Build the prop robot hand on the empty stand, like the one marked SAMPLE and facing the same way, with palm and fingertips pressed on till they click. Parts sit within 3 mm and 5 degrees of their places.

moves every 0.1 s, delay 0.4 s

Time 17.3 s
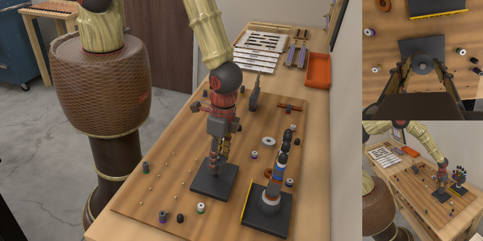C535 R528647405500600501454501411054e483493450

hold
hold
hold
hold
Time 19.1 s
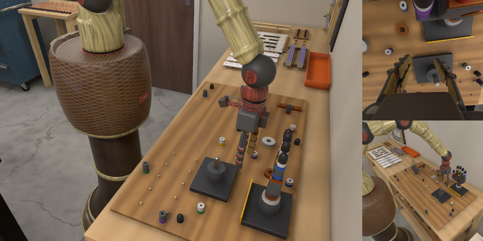C535 R550642407500600501454501411062e493498454

R528512550
R523514552
R517513549
R511513543
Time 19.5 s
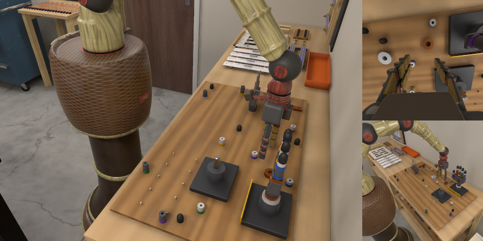C535 R570644422500600501454500411062e504504462

R505512530
R501510518
R499505507
hold
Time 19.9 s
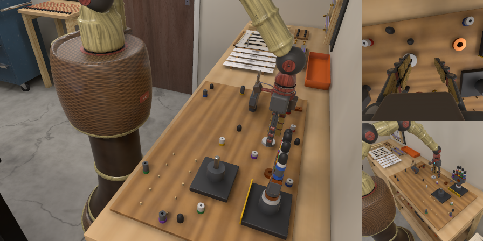C535 R580650443500600500453500412062e511507473

hold
hold
hold
hold
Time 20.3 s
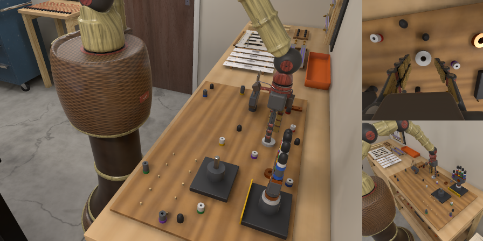C535 R582655452500600500453500412062e514510478

R498498498
hold
hold
hold
R499507500
